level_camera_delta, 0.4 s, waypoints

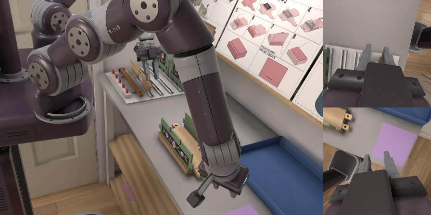R 190 550 537, 28 87 41, 82 0 -57, 34. L 1 610 1204, 21 88 -44, -91 0 -42, 29. Base. Camera 734, 4 53 85, 100 -7 0

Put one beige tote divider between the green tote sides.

R500500501 L477513583498500499500 B500500500
